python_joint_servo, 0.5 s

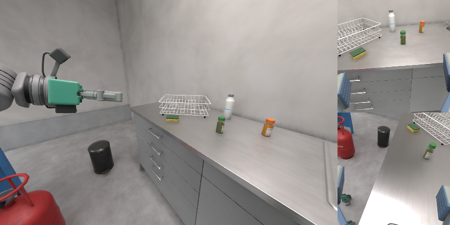R joints 155 89 58 115 -44 -60 154, 418 -366 1174, 47 78 -41, 84 -54 -5, 116. L joints 157 81 57 139 -94 -33 -136, 420 246 1195, 75 -63 -22, -61 -78 14, 116. Torso joints 220. Base. Head 12 20. Camera 132 19 1265, 92 20 -34, 22 -98 0
right.servo_j([2.703, 1.557, 1.021, 2.012, -0.764, -1.053, 2.696])
right.gripper.move(0.116)
left.servo_j([2.747, 1.411, 0.993, 2.422, -1.644, -0.580, -2.374])
left.gripper.move(0.116)
torso.move(0.220)
base.move(0.000, 0.000, 0.000)
head.move(0.218, 0.344)

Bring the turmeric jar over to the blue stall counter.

right.servo_j([2.641, 1.523, 0.962, 1.970, -0.802, -0.916, 2.643])
right.gripper.move(0.079)
left.servo_j([2.747, 1.409, 0.993, 2.422, -1.644, -0.579, -2.374])
